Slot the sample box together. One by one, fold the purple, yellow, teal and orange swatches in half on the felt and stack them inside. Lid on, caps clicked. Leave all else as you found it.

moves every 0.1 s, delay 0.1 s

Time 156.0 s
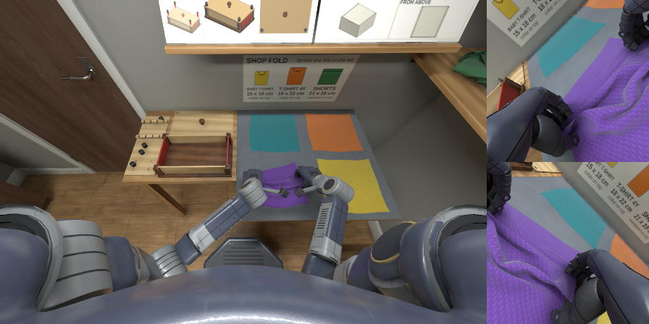C560 R562680323501600501481499598063t515506625i521583625m504586625r487584622l474583611e537631228 L513680321500600500491500400022t515471625i521433626m504435626r488436622l472434609e449634245 E500560

Rt500504500m500495500r500495500 Lt500494500i500507500m500506500r500505500l500506500
Rt500505500i500494500m500495500r500495500l499508498 Lt500493499i500507499m500506499r500506500l501506500
Ri500495500m500495500r500495500 Lt500492499i500507499m500506499r500505500l501506500
Rt500505500i500495500m500495500r500494500 Lt500494499i500507499m500506499r500506500l500506500
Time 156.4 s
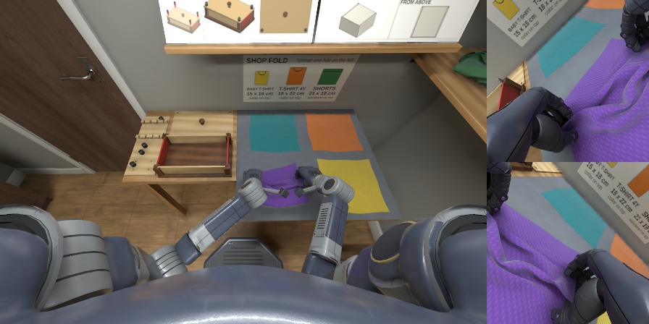C560 R562680323501600501481499598057t515508624i521578625m504582625r487578622l474584611e537631228 L513680321500600500491500400010t515465625i521439626m504442626r488442622l472441609e449634245 E500560

Rt500505500i500494500m500495500r500494500 Lt500495500m500505500r500506500l500506500
Rt500505500i500494500m500495500r500494500 Lt500496500i500501500m500504501r500506500l500506500
Rt500505500i500495500m500495500r500494500 Lt500494500m500505500r500506500
Rt500505500i500494500m500495500r500494500 Lt500493499m500506499
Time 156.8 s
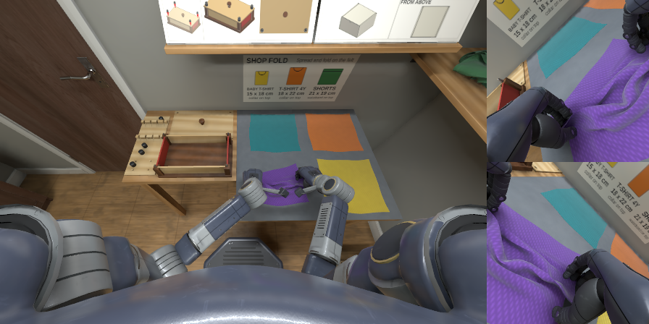C560 R562680323501600501481499598048t515511624i521571626m504577625r487571622l473590609e537631228 L513680321500600500491500400001t515461625i521442626m504447626r488449622l472449610e449634244 E500560

Rt500505500i500494500m500495500r500494500 Lm500501499
Rt500505500i500494500m500495500r500494500 Lt502485494i499509497m500506497r500500499
Rt500506500i500493500m500495500r500494500 Lt503472487i499516494m501509495
Rt500506500i500492499m500495500r500494500 Lt505462478i498522490m501513493l500499500
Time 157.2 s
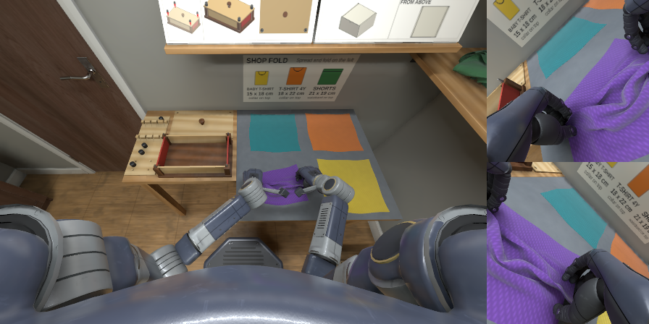C560 R562680324500600501481499598039t515515625i521567626m504571625r488564622l472590609e537631228 L513680321500600500490500400000t515459625i521441626m504446626r488453622l473451609e449634244 E500560

Rt500506500i500491499m500495500r500494500 Lt505462479
Rt500506500i500491499m500495500r500494499 L499502499i496519491
Rt500506500i500494500m500495500r500494499 Li491515493m502511495
Rt500506500i500494500m500495500r500494500
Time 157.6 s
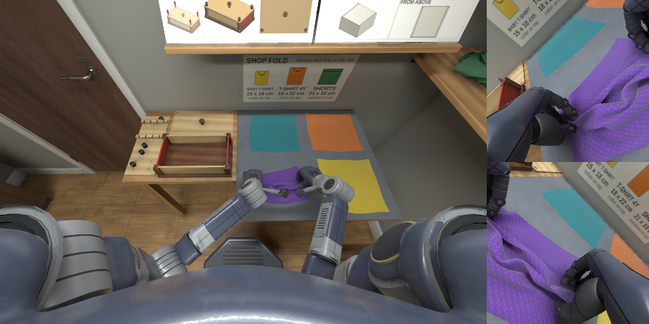C560 R562680323501600501481499598026t515520625i521558626m504565626r488557622l472590609e537631228 L513680321500600500491500400000t517455624i529447624m503449625r487453621l473450609e449634245 E500560

Rt500507500i500494500m500495500r500495500 Lt504466481i492516493
Rt500508500i500493499m500495500r500495500 Li495519492
Rt500508500i500492498m500495500r500495500
Rt500509499m500494500 Li498521491
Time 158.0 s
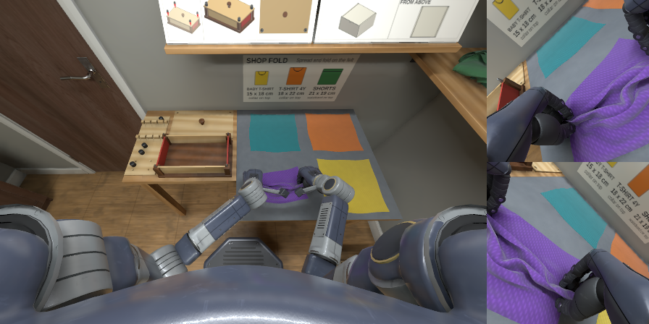C560 R562680323501600501481500598016t515524625i521552626m504559626r488550622l472590609e537631228 L513680321500600500490500400000t515454624i522443626m503448625r487453621l473450609e449634245 E500560

Rt500504499m500494500
Rm500494500 Lt505467481
Rm500494499
Rt500504499m500499499
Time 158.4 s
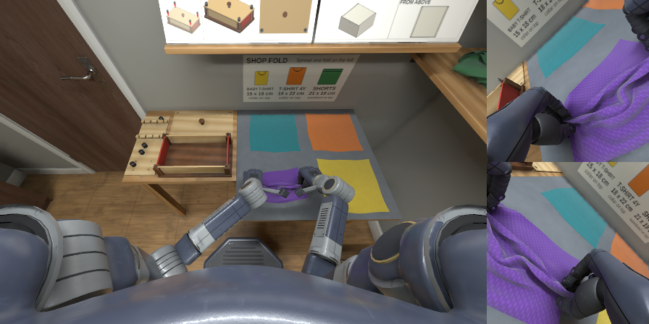C560 R562680323501600500481500598007t515527625i521547624m504552626r488547622l472590609e537631229 L513680321501600500490500400000t515455624i517441626m503449626r487453621l473450609e448634245 E500560

Rt502517496i499493497m500498498
R499502500t503530490i498487494m500495497l500499500
Rt505537483i497482490m500492495
Rl500498501
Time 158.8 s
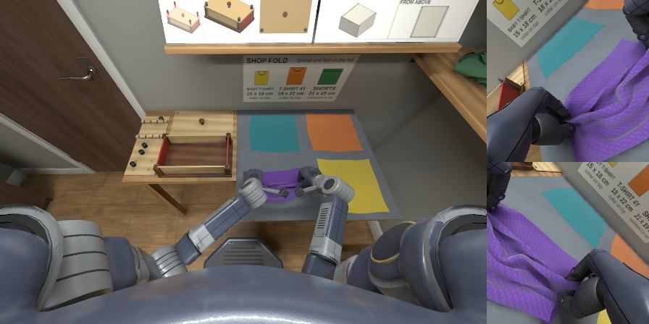C560 R562680323501600500481500598000t515533624i521545624m504548624r488547622l472590609e537631228 L513680321500600500490500400000t515455624i518441626m503449626r487453621l473450609e448634245 E500560

Rt505534484m501493497l500497501
hold
Rt505534484l500499500
Rm501492496
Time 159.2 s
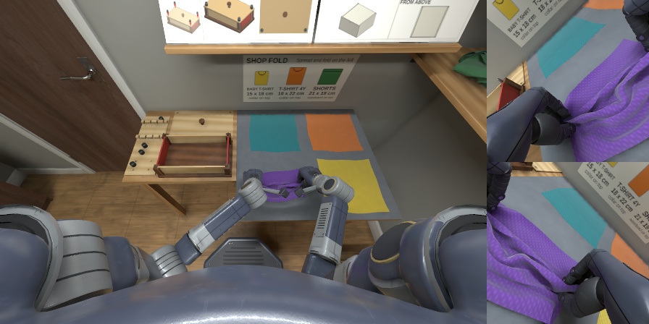C560 R562680323501600501481499598000t515535623i522546624m504547624r488547622l472587610e537631228 L513680321500600500490500400000t515455624i518441626m503449626r487453621l473450609e448634245 E500560

hold
Rm500491495l500499500
hold
hold
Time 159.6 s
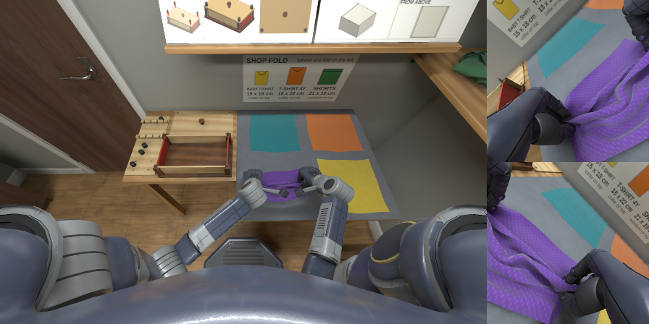C560 R562680323500600501481499598000t515535624i522547624m507547625r488547622l472586610e537631228 L513680321500600500490500400000t515455624i518441626m503449626r487453621l473450609e448634245 E500560

R499499499 L498500500
R499496499 L498497500
R500493500 L499493500
R500489499 L500489499
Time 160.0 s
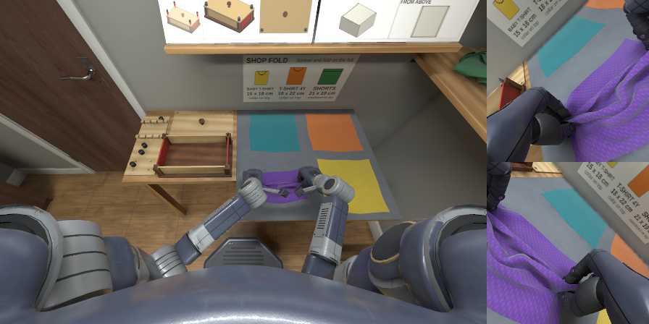C560 R561679323500600500481500598000t515536623i522547624m507547625r488547622l472586610e537631228 L512679320500600500490500400000t515455624i518441626m503449626r487453621l473450609e448634244 E500560

R500486499 L500487499
R499486498 L500485499
R499485499 L500485499
R499485499 L500485500
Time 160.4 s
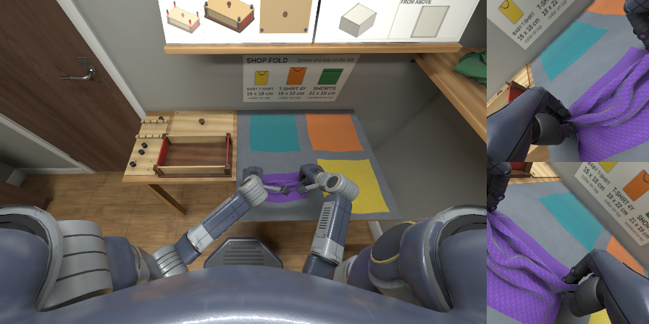C560 R561674323500600501481499598000t515536623i522547624m507547625r488547622l472586610e537631228 L513673320500600500490500400000t515455624i518441626m503449626r487453621l473450609e449634245 E500560

R500489500 L499489500
hold
hold
L500500499
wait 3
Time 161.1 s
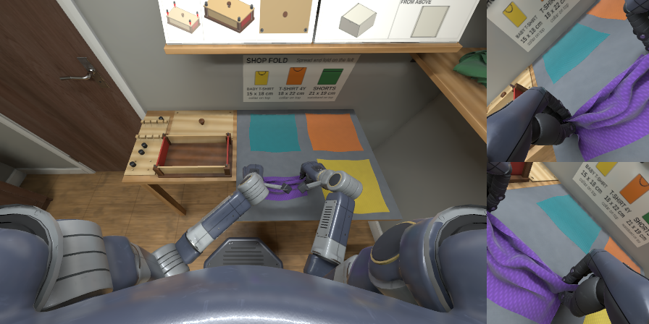C560 R561670323500600501481499598000t515536623i522547624m507547625r488547622l472586610e538631228 L513670320500600500491500400000t515455624i518441626m503449626r487453621l473450609e450634245 E500560

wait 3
R500502499 L500502499
R500505499 L500505499
R499508499 L499508499
R499510499 L499510499
R499511499 L499511499
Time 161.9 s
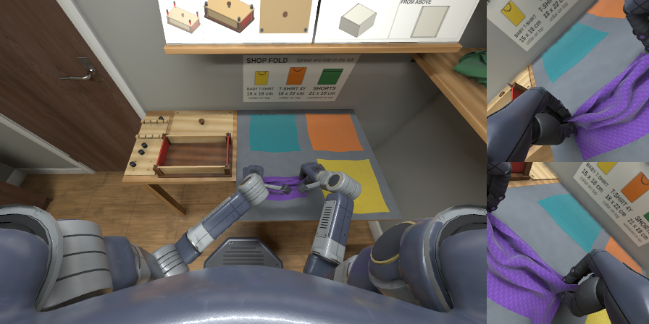C560 R561672323500600501481499598000t515536623i522547624m507547625r488547622l472586610e538631228 L513672320500600500490500400000t515455624i518441626m503449626r487453621l473450609e449634245 E500560

R500511499500500500500 L499512499
R500511499 L500512499
R500511499 L500511499
R500509499 L499508499
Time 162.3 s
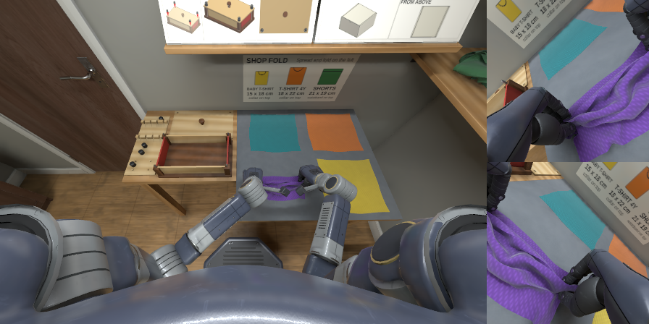C560 R561677323500600500481500598000t515536623i522547624m507547625r488547622l472586610e538631228 L513677320500600500491500400000t515455624i518441626m503449626r487453621l473450609e449634244 E500560

R499506499 L499506499
hold
hold
R500502500 L500502500
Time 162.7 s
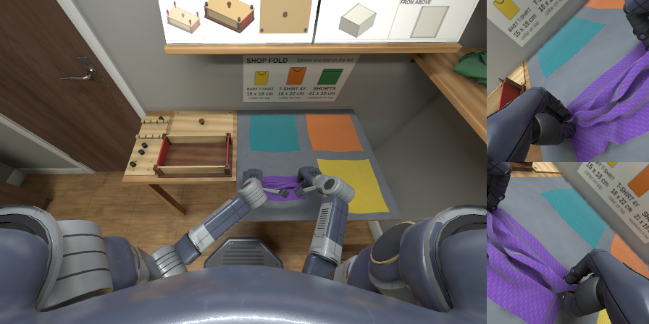C560 R562680323500600501481499598000t515536623i522547624m507547625r488547622l472586610e538631228 L513680321500600500491500400000t515455624i518441626m503449626r487453621l473450609e448634245 E500560

hold
Ri497481490
Rt504528488i497485493m498493496r500502500l500496501 Lt503472485i502519492m501508495r500498501l500499500
Rt502515495i499500499m498502499r500507500l499490501 Lt501490494i502510496m501500498r500492501l499493500
Rt500501500i500511501m498511500r500510500l500481500 Lt500508500i502501499m501492500r500487501l499491500
Rt500497501i500514502m499512500r500512500 Lt499512500i501498499m501491500l500488500
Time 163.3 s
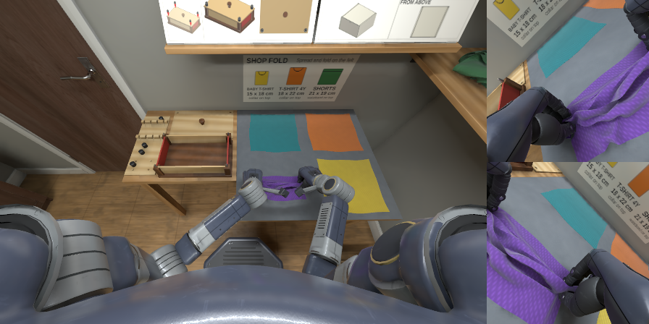C560 R562680323500600500481500598000t515536623i521547625m505548625r488549622l472582611e538631228 L513680321500600500491500400000t516455624i520441626m503448625r487450622l472449609e449634245 E500560

Rt501495501i500514500m499512500 Lt498514501m501490500r500493500l500493500
Ri500514500m500506501r500505500l501495499 Lt498512501i501497500l501495500
Rt501496501i500512500m500502501 Lt499509501
Rt501494501i500511500m500502501r500503500l500500499 Lt499509501i501495501m500498501r500497500l500496500
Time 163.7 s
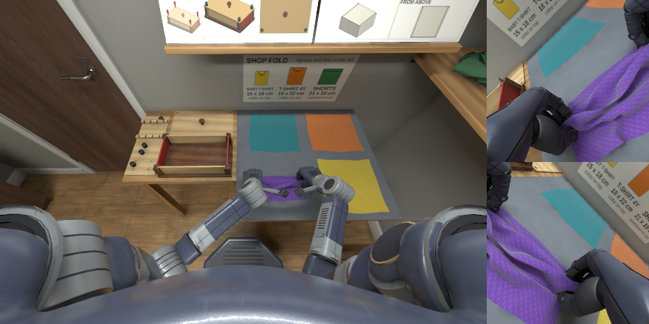C560 R562680323500600501481500598011t515534624i521559624m504562625r488560622l472566610e538631228 L513680321500600500491500400013t515467624i521440625m504438625r487439622l472438609e449634245 E500560

Rt500489500i500505500m500506500r500507500l500506500 Lt500512500i501491500m500495500r500493500l500493500
Rt500488501i500501501m500508500l500506500 Lt500512500i501490500
Rt500489500m500506500 Li501491500
Rt500491500i500500501r500503500l500503500 Lt500508500i500491500m500496500r500496500l500496500
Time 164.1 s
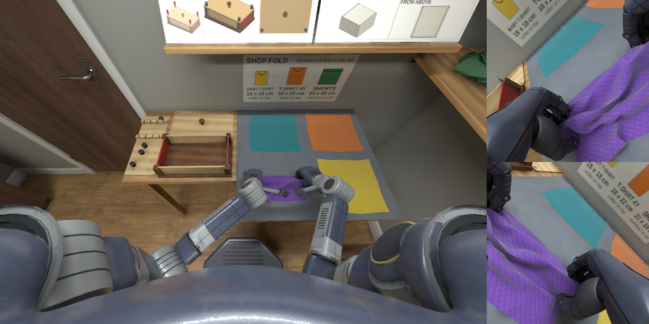C560 R562680323500600501481500598025t515527624i521569625m504566625r488566622l472569609e538631228 L513680321500600500491500400028t514477624i522433625m504434625r487433622l472431609e449634244 E500560

R499501498t500488500i500506500m500506500r500507500l500507500 Lt501510500i500489500m500493500r500493500l500493500
Ri500508500m500505500 Li500490500
Rt500499500i500508500 Li500493500m499495500
Ri500506500 Lt501497500i499499500m499500500r500503500l500503500
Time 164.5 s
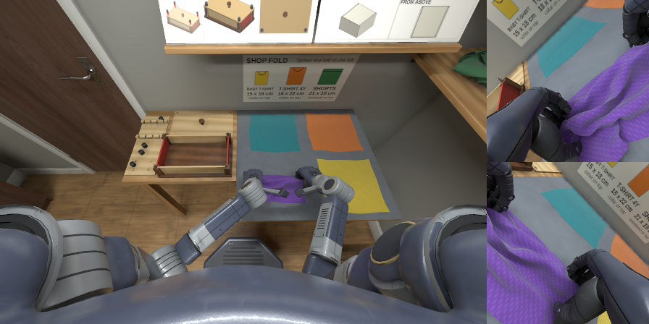C560 R561680323500600501481499598041t515516624i521571625m504572625r488573622l472575609e537631228 L513680321500600500491500400046t515486624i522423625m504427625r487427622l473425609e449634245 E500560

Rt500504500i500504500 Lt501481499i499508500m500505500
Rt500504500i500501500m500499500r500496500l500496500 Lt502468494i499516499m500509499l500504500
Rt500510499i500495500m500498500r500494500l500494500 Lt503463489i499519497m501510498
Rt501517497i500491499m500496499 Lt502476492i500515497m500509498r500504500l500504500
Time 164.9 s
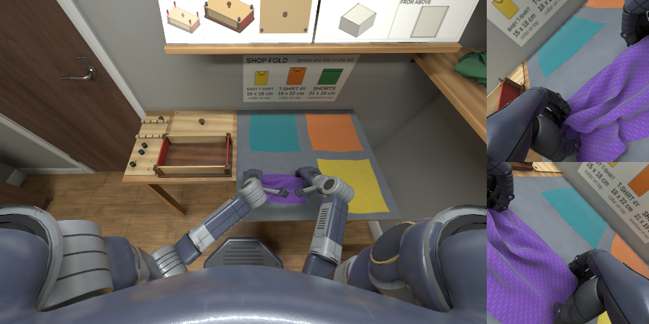C560 R561680323500600501481500598043t515517624i521576625m504574625r488574622l472576609e537631228 L513680321500600500491500400028t516472623i521428625m504431625r487429622l472427609e449634245 E500560

Rt501519496i500489498m500495499 Lt500495500i500506499r500508500l500507500
Rt501512498r500498500l500498500 Lt499507505i500500501m500503501l500507500
Rt500502500i500497500m500499500r500501500l500500501 Lt499511505i500498501m500498502r500502500l500502500
R500500499t500489503i500507502m500505501r500506500l500506500 Lt499520505i500490502m500490502r500492500l500492500
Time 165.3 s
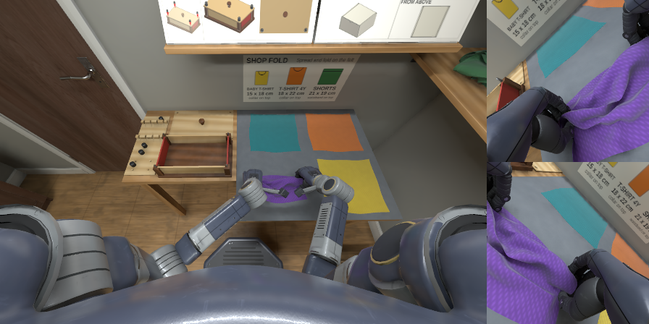C560 R561680323500600501481500598018t516535621i521566624m504569624r488568622l472570609e537631228 L513680320500600500491500400001t517454619i521439623m504439623r487436622l472434610e449634244 E500560

Rt499480503i500514502m500510501r500511500l500511500 Lt499526504i500483502m500484501r500484500l500487500
Rt499481502i500515501m500511501r500511500l500511499 Lt499524503i500483501m500484501l500487500
Rt499485501i500514501m500509501 Lt499517501i500486500m500487500r500490499l500490499
Rt500489500i500510500m500504500 Lt499511500i501490500m500494500
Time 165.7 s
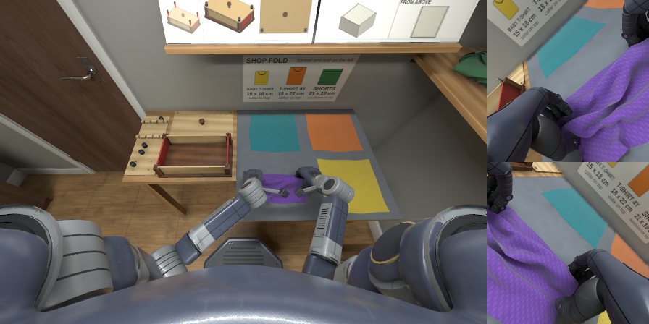C560 R562680323500600501481499598041t515520624i521575625m504577625r488577622l472580610e538631228 L513680321500600500490500400039t516479624i521425625m504425625r487423622l472423610e449634245 E500560

Rt500492500i500507500 L499501499t499508500i500497500
Rt500494500 Li500501500l500499500
Rm500501500 Lt500504500i500503500
Rt500495500i501505500m500504500r500503500l500503500 Lt500505499i500500501m500497500r500497500l500497500
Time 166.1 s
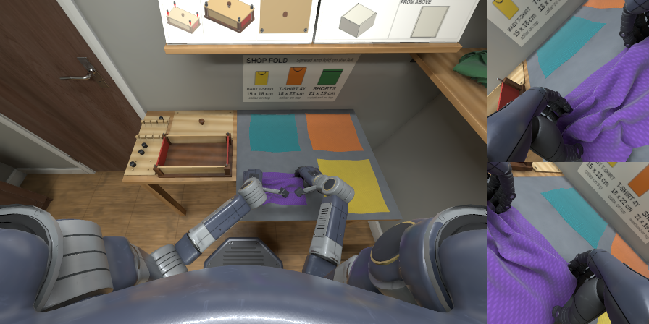C560 R562680323500600501481499598056t515511624i521583625m504581625r488580622l472582609e538631228 L513680321500600500491500400056t514489624i521417625m504419625r487419621l472417609e449634245 E500560

Rt500491499i501508499m500508500r500507500l500506500 Lt501509499i500495500m500492500r500494500l501495500
Ri501508499m500509500 Lt501509500i500494500m500491501
Rm500508500l501503500 Lt500503500i500493499m500496500
Rt500498500i500505500m500508500r500504500 Lt500499501i500493500m500497501r500497500l500497500
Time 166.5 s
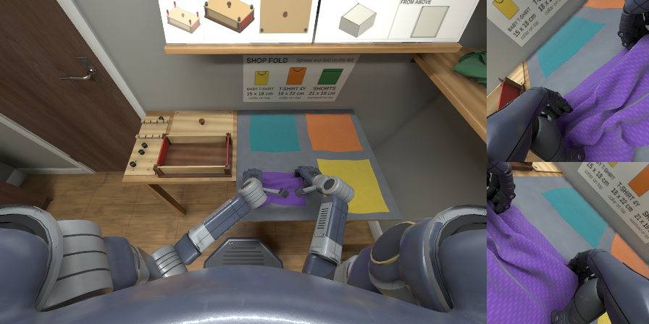C560 R562680323500600501481500598069t515504624i521590625m504586625r488586622l472588609e538631228 L513680321500600500491500400067t515496624i521416625m504414625r487414621l473412609e448634245 E500560

Rt500497501i500506500m500511500r500507500l500506498 Lt500502500i500491500m500491500r500493500l499493498
Rt500498501i499502501m500511500 Li500495500m500490500
Lt500503500m500489500
Ri500497500
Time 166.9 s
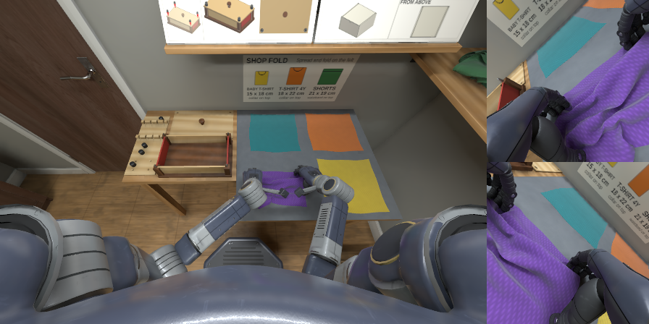C560 R562680323500600501481499598081t515500624i521596625m504596625r487593622l472593608e537631228 L513680321500600500491500400076t515498624i521406625m504409625r487408621l472407608e448634245 E500560

Rm500504500 Lm500495500
Rt501506501i500497501m500498501r500497500l500498501
Rt501513501i500494501m500494501r500496500
Rt501516500i500493501m500493501 Lt500503500i500499500r500498500l500496499
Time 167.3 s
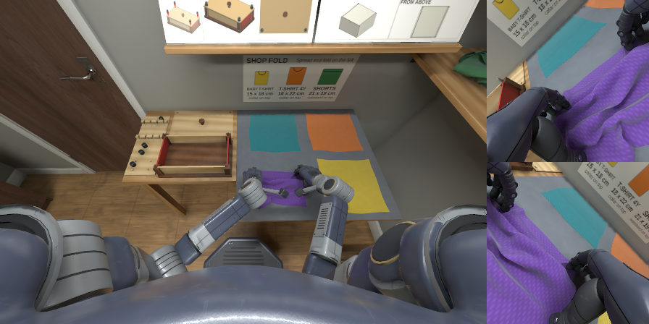C560 R562680323500600501481500598080t515501625i521593626m504600625r487592622l472594607e538631228 L513680321500600500491500400079t515499624i521407625m504403625r487407621l473407608e448634244 E500560

Rt500511500i500496500m500495500r500501500 Lt500509500i500494500m499492500r500493500l500493497
Rt500498500i500505500m500501500r500505500l500504499 Lt500510499
Rt500485500i500511500m500504500r500509500l500507497 Lt500508499m499492500
Rt500483499i500512499m500505500r500508500l500507497 L500501499t500505499
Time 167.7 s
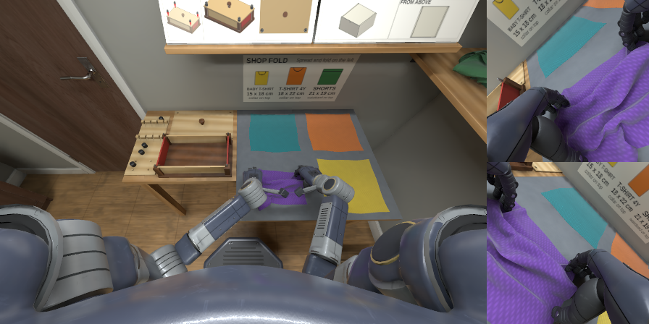C560 R562680323500600500481500598068t515510625i521590626m504596625r487594622l472595607e538631228 L513680321500600500491500400093t515507624i521401625m504397625r487400621l472401605e448634245 E500560

Rt500483498i500507499 Lt500501500m500498500
Rt500489498m500503500 Li500498500m500497500r500497500l500498499
Rt500491498i500506499m500510500r500507500l500505497 Lt500502499i500494499m501492500r500494500l499495497
Rt500495499m500512500
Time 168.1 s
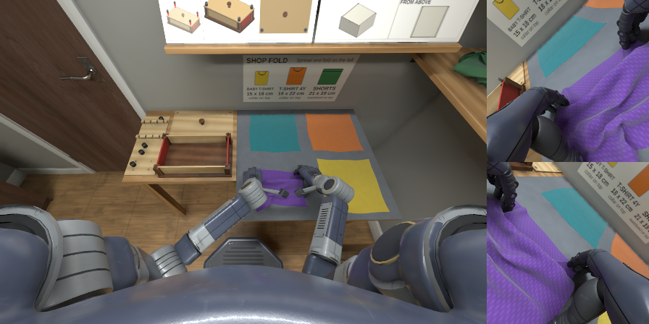C560 R562680323500600501481499598094t515490624i521600625m504598625r487600622l472600605e538631228 L513680321500600500491500400096t515510624i521399625m503396625r487398621l472400604e448634245 E500560

Rt500498500i500505499m500512499 Lm501493500r500496500
Rm500508499
Lm500499500
Rm500502500
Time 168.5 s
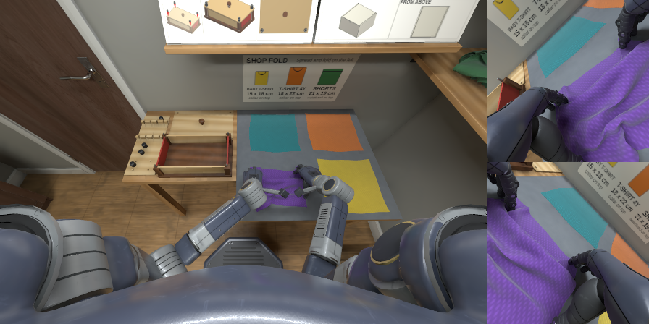C560 R561680323500600501481499598096t515487623i521606624m504611625r487606622l472602604e537631228 L513680320500600500491500400096t515512623i521394624m504389625r487393621l472399604e448634244 E500560

Rm501500500 Lm500501500
Rm500498500 Lm500502500
Rm500497500
Rm500497500 Lm500503501
Rm500497501 Lm500503501
Rm500496501 Lm500504501
Lm500504501
Rm500496501 Lm500505501
Rm500496501 Lm500505501
Lm500506501
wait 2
Rm500496500 Lm500505501
hold
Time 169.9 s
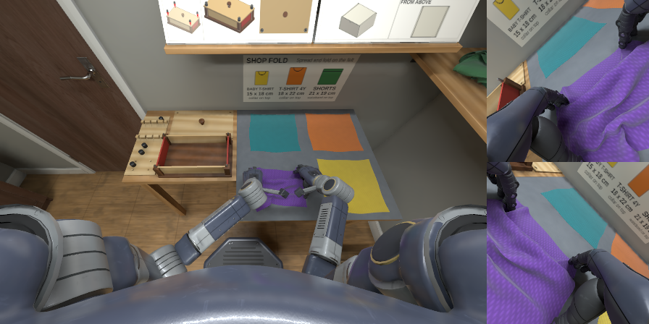C560 R561680323500600501481499598096t515487623i521606624m504607625r487606622l472603603e537631228 L513680321500600501491501400096t515512623i521394624m504393625r487393621l472398604e448634244 E500560

hold
hold
Rm500498501
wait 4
Rm500499500 Lm500505500
Ll500498499
hold
Rm500499501 Lm500503501
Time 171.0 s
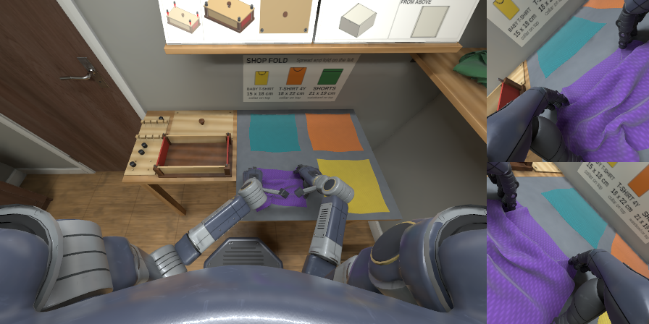C560 R561680323500600501481499598096t515487623i521606624m504606625r487606622l472603603e537631228 L513680321500600501491501400096t515512623i521394624m504395625r487393621l472397603e448634244 E500560

Lm500502501
Rm500499501
R500501499 Lm500502501
Lm500501501
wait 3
Rm500499500
Rm500499500 Lm499500500
Rm500500499 Lm500499500
Rm500499500
Rm500500501
R500500499499500500500m500500501
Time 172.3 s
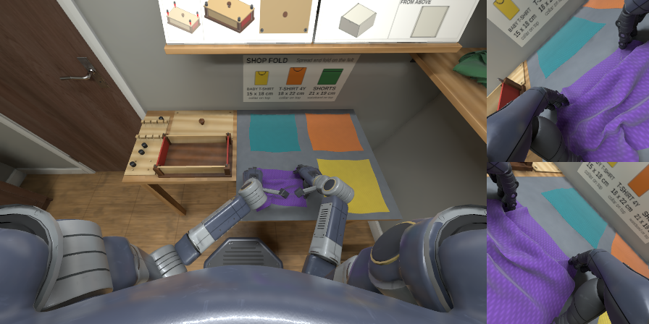C560 R562680323500600501481499598096t515487623i521606624m504606625r487606622l472603603e537631228 L513680321500600501490501400096t515512623i521394624m504395626r487393621l472396602e448634244 E500560

hold
Lm500499500
hold
Rm500499500
hold
Lm500499500
hold
Lm500498500
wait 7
Lm500497499
hold
hold
R499496500 L500496501
R499491500m499498501 L500490500m500499500
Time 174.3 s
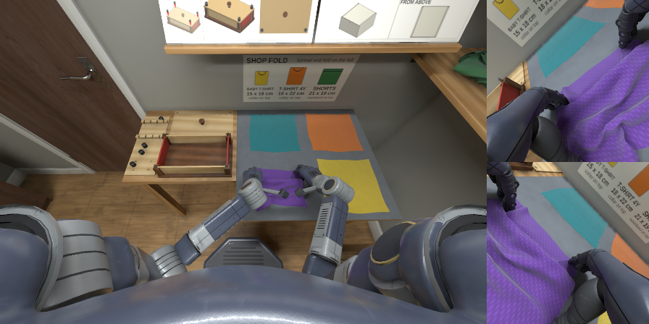C560 R562680323500600501481499598096t515487623i521606624m504607625r487606622l472603603e537631228 L513680320500600500491500400096t515512623i521394624m504393625r487393621l472396602e448634244 E500560

R500484500m500499500 L500484500m500501501
R500480498t500510502i500496502m500496500r500496500l500496502 L499481498t500490502i500508502m500506501r500505500l500503502
R500481494t500518502i500488502m500489500r500488500l500490505 L500481494t500482502i500516502m500514501r500512500l500509505
R501484490499500501500i500488501m500489500l500490505 L500484490500501500500t500483501i500515501r500512500
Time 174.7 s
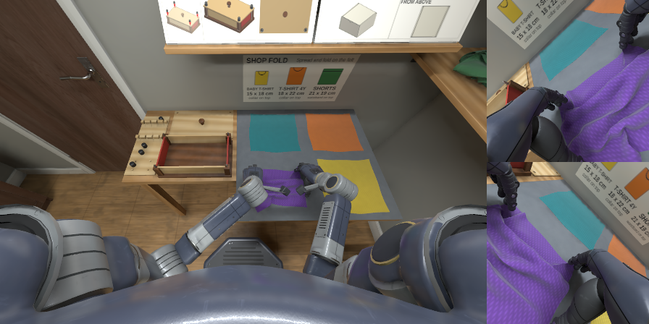C560 R561674323500600500481500598096t515489623i521605624m504604626r487606622l472602603e538631228 L512675320500600500491500400096t515511623i521396624m504393625r487394621l472396603e449634244 E500560

R502488485t500512500i500488500m500489500r500489500l500489503 L501489485500503500500t500487500i500510500m500512500r500512500l501509504
R502492482500500500500t500510500i500490500m500489500r500489500l500489502 L501492481500504500500t500489500i500509500m500511500r500512500l501509503
R502493480t500505500i500489500m500488500r500489500l500493501 L501493479500504500500t500493500i500510500m500512500r500512500l500509502
R502494479t500506500i500490500m500489500r500489500l500495500e484493492 L501494478500504500500t500494500m500511500r500510500l500508501
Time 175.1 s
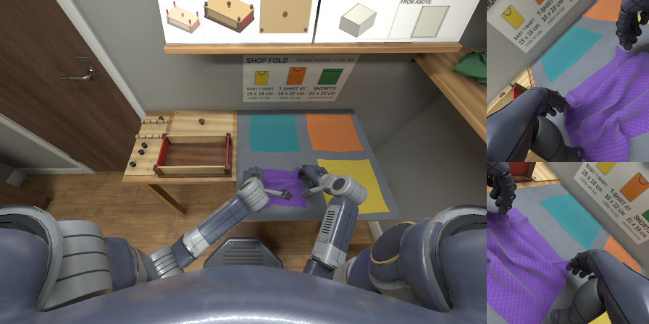C560 R562669317500600500481500598067t515508625i521589626m504590626r487591622l472587609e535630225 L513669315500600500487500401066t515492624i521413626m504409626r487410621l473408608e446634243 E500560

R503494478i500497500m500495500r500496500e483493493 L502495478500505500500t501489499i500501499m500500499r500503500l500504500
R503494479i500497500m500497500r500496500 L502495479500505500500t500498500i500501500m500503500r500503500l500503500
R502496483i500498500 L501495482t500494499i500505499m500503499l500503500
R501497487t501511499i500492499m500495499 L500497487500502500500t501485497i500512498m500509499
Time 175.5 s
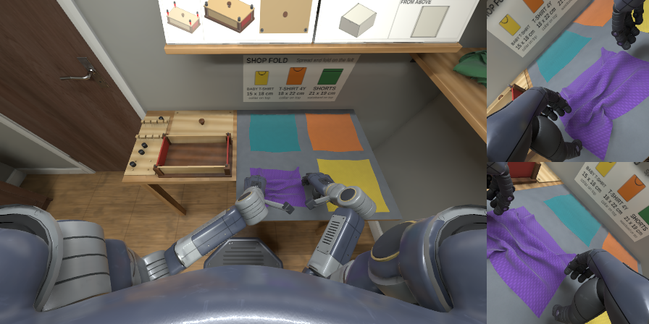C560 R564666308500600500481500598053t515513625i521582626m504581626r487582622l472582609e528627222 L514667306500600500480500402049t515482624i521419625m504416625r487418621l473416609e442634241 E500560

R501498493500499500500t500504499i500498499m500498499 L501498493t500503500i500500499m500502500l500501500
Rt500499500i500501500m500501500 Li500496501
Rm500502500
hold
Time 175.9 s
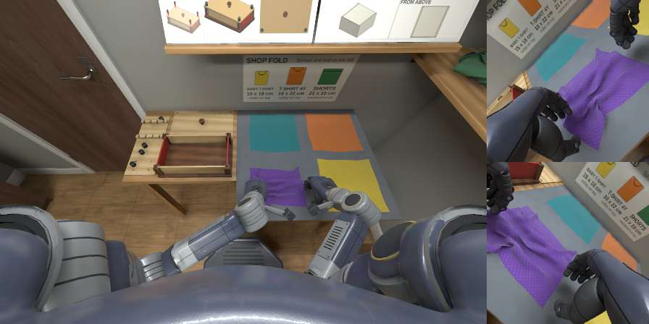C560 R564666305500600500480500598045t515518624i521577625m504578625r487580622l472582609e526626221 L514666302500600500478500402043t515480624i521423625m504422625r487420621l473418609e440634241 E500560

hold
L499500499
R498502500t500503500i500498500r500497500l500498500 L499503500t500497500i500502500m500501500r500503500l500503500
R497506501500499500500t501512499i500494500m500498500 L500507500500499500500t501490499i500505499m500503499
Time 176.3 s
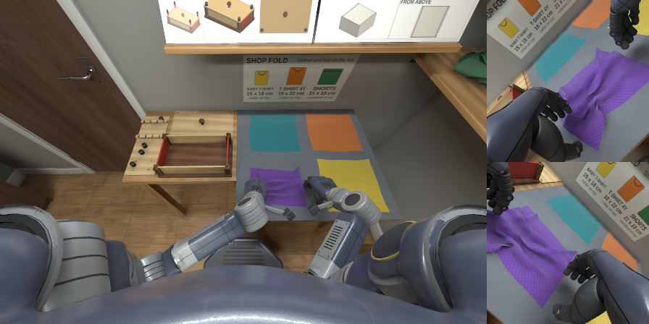C560 R564666305500600500481500598050t515514624i521579626m504579625r487580622l472582609e526626221 L514666302500600500478500402049t515485624i521421626m504421625r487420621l473418609e440634241 E500560

R495512503500498500500t500504499i500498499m500499500l500498500 L501512501500498500500t500496500i500502500m500501500l500502500
R493517505500497500500t501512498i500493499m500496500 L503517502500497501500t500489499i500506499m500503500
R493518505500497500500t499495500i500502500m500499500 L502518502500496501500t499504501i500499501m500500501
R494515504 L501514501500497500500i500499500
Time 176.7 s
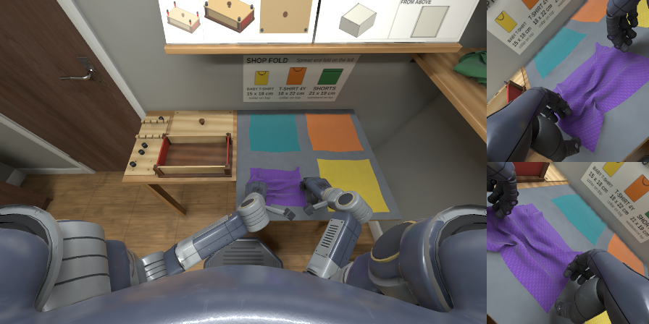C560 R562672307499600499477501597036t516524623i521574625m504577625r488577622l472580609e527626220 L515672303499600500482500402037t515476624i521426625m504423625r487423622l473421609e441634241 E500560

R496510502501499499500 L501510501t500507501
R498506500i500501500 L500507500
R500506499500500500500 L500507499
R500509499 L500508499
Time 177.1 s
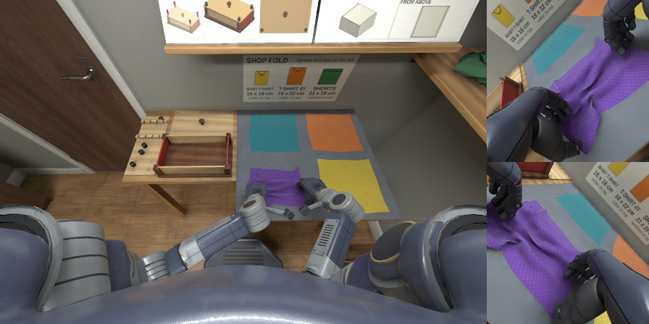C560 R560676308500600500476500597045t515517624i521577625m504577625r488577622l472580609e527626220 L515677304500600500484500401044t515482625i521424625m504423626r487423622l473421609e441634241 E500560

R500510499 L500509499
R500507499 L499508499
R500504499 L499504499
hold
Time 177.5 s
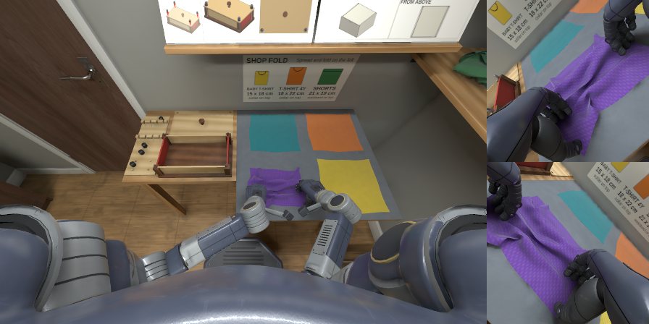C560 R560680308500600500476500597045t515517624i521577625m504577625r488577622l472580609e527626220 L515680304500600500484500401044t515483625i521424625m504423625r487423622l473421609e441634241 E500560

hold
Rt500505500i500495500m500496500r500494500l500495500 Lt500494500i500505500m500505500r500505500l500505500
hold
Rr500494500l500495500 Li500505500m500505500r500505500l500505500
Rt500503500i500495500m500496500r500494500l500495500 Lt500495500i500505500m500505500r500505500l500505500
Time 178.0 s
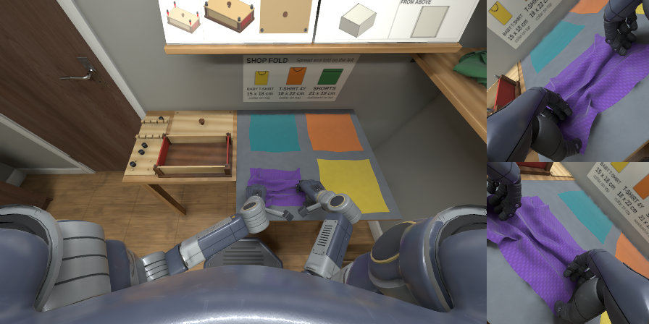C560 R561680308500600500476500597039t515520624i521575625m504574625r488573622l472576609e527626220 L515680304500600500484500401038t515479625i521427625m504425625r487426622l473424609e441634241 E500560

Rt500503500i500495500m500496500r500494500l500495500 Lt500495500i500505500m500505500r500505500l500505500
Ri500495500m500496500r500494500l500495500 Lt500495500i500505500m500505500r500505500l500505500
Rt500503501i500494500m500496501r500494500l500495500 Lt500495500i500506500m500505500r500505500l500505500
Rt500503501i500494500m500496501r500494500l500495500 Lt500494500i500506500m500505500r500505500l500505500
